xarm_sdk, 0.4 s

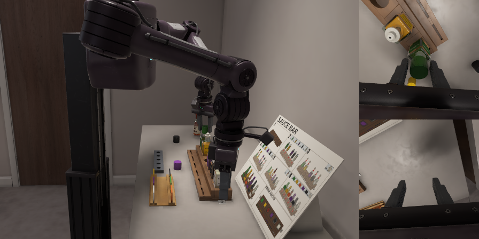R 387 -377 1057, 0 0 -100, -15 -99 0, 50. L 326 274 1004, 7 10 -99, -85 52 0, 41. Base. Camera 336 -1091 1432, -9 96 -27, 99 10 3
right.set_servo_cartesian([387.0, -377.4, 1056.7, 179.9, 0.2, -8.6])
right.set_gripper_position(389)
left.set_servo_cartesian([326.2, 273.8, 1003.6, -179.8, 7.0, -121.6])
left.set_gripper_position(313)
base.move(0.0, 0.0, 0.0)

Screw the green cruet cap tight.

right.set_servo_cartesian([386.3, -377.2, 1057.0, 179.9, 0.2, -8.5])
left.set_servo_cartesian([324.7, 275.3, 1003.7, -179.9, 6.5, -97.6])
base.move(0.0, 0.1, 0.0)
